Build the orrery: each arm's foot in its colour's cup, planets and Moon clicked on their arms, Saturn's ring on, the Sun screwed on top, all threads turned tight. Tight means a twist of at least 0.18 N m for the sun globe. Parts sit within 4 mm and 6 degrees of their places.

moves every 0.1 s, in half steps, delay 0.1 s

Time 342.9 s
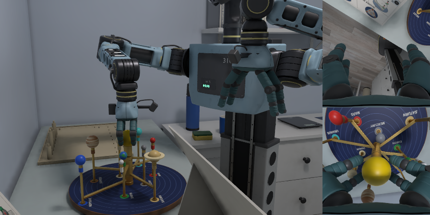C512 R474572470500600500517500401041t519471613i519529613m481529613r481471613e451504542 L551532422500600500429500570112t519566631i519434631m481434631r481566631e622504417

R502500501500346500500
R502498501500346500500
R500500503500346500500e498510499
R500498503500346500500
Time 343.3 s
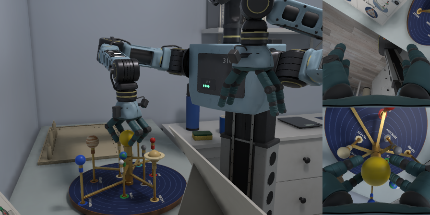C512 R474572469500600500586500449041t519471613i519529613m481529613r481471613e451506542 L551532422500600500429500570112t519566631i519434631m481434631r481566631e622504417

R500500503500346500500
R500500503500346500500e500508497
R500500503500346500500
R500498503499346502500
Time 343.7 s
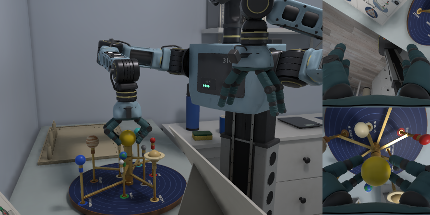C512 R474572469500600500595500532041t519471613i519529613m481529613r481471613e451507542 L551532422500600500429500571112t519566631i519434631m481434631r481566631e622504417

R500498503499344502500e499506502
R500498503498344499500
R500498503500354500500
R500500503500394500500e500502500
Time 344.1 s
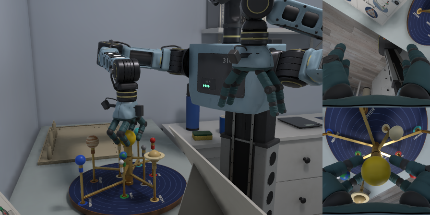C512 R474572469500600500536500593041t519471613i519529613m481529613r481471613e451508542 L551532422500600500429500570112t519566631i519434631m481434631r481566631e622504417

hold
R500500503500476500500
hold
hold
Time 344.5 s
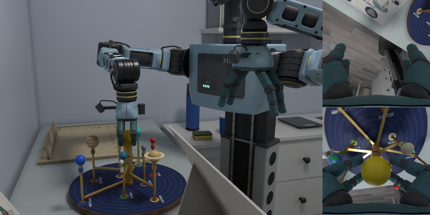C512 R474572470500600500491500600041t519471613i519529613m481529613r481471613e451509542 L551532422500600500429500570112t519566631i519434631m481434631r481566631e622504417

hold
hold
R500498503500504500500t500508496i500491496m500491496r500509496
R500498503500508500500
R500498503500514500500t500508497m500492497
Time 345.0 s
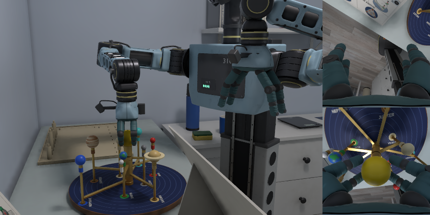C512 R474572470500600500490500600039t519473613i519528613m481528612r481473612e451509542 L551532422500600500429500571112t519566631i519434631m481434631r481566631e622504417

R500498503500526500500t500498500i500502500m500502500r500499500
R500498503499564502500t500499500i500499499m500499499r500501499
R500498503499604502500t500502498i500495497m500495497r500505497
R500500503500634500500i500494497m500493497e501494498
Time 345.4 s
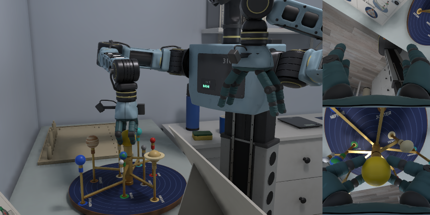C512 R474572469500600500505500600032t519476611i519524611m481524611r481476611e451509542 L551532422500600500429500571112t519566631i519434631m481434631r481566631e622504417

R502498501500646500500t500504498i500494497m500493497r500507497
R502498501500652500500t500504498i500494497m500493496r500507496
R502498501500654500500i500493497m500493496r500508496e502490497
R500498503500654500500
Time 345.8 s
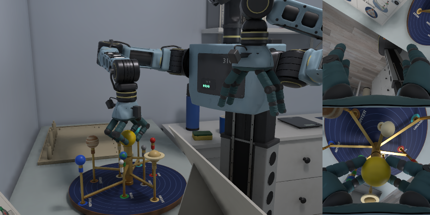C512 R474572470500600500573500568029t519477610i519522610m481522610r481477610e451508542 L551532422500600500429500571112t519566631i519434631m481434631r481566631e622504417

R500498503500654500500
R500498503500654500500e502490497
R500498503500654500500
R500498503500652500500
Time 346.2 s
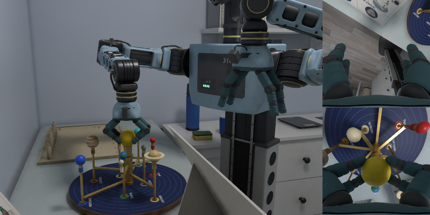C512 R474572469500600500599500488028t519478609i519522610m481522610r481478610e451507542 L551532422500600500429500570112t519566631i519434631m481434631r481566631e622504417

R500498503500652500500e504490495
R500498503500652500500
R500498503500654500500
R500498503500654500500e504486498
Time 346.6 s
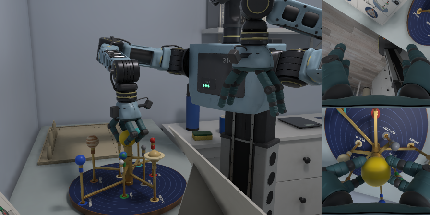C512 R474572469500600500556500417028t519478609i519522610m481522610r481478610e451505542 L551533422500600500429500570112t519566631i519434631m481434631r481566631e622504417

R500498503500654500500m500493496
R500498503500654500500i500494497
R500498503500654500500e504486498
R500498503500654500500
